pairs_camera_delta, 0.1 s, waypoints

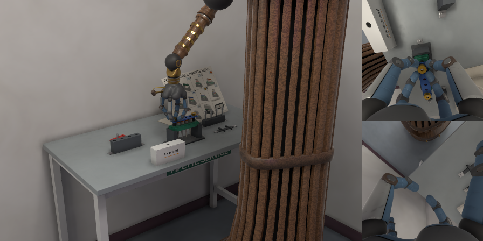R 498 -112 2390, 2 93 35, -62 -27 74, 32, tips 0 -25 163, 146 0 157, 0 26 163, -146 0 157. L -36 -18 2211, 1 93 36, -95 -10 28, 31, tips 0 25 179, 25 0 179, 0 -26 179, -25 0 179. Base. Camera 909, -1 -94 -35

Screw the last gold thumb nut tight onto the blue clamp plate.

R: position x=+0 y=+0 z=+0 rotation rx=-0.2 ry=+0.0 rz=+0.6 grip=-1 thumb thumb_x=+0 thumb_y=+0 thumb_z=+0 index index_x=-1 index_y=+0 index_z=+0 middle middle_x=+0 middle_y=+0 middle_z=+0 ring ring_x=-1 ring_y=+0 ring_z=+0 | L: position x=+1 y=+1 z=-1 rotation rx=-0.1 ry=+3.1 rz=+1.1 grip=-11 thumb thumb_x=+0 thumb_y=-7 thumb_z=+0 index index_x=-7 index_y=+0 index_z=+0 middle middle_x=+0 middle_y=+6 middle_z=+0 ring ring_x=+6 ring_y=+0 ring_z=+0 | base forward=+0 left=+0 turn_left=+0.0
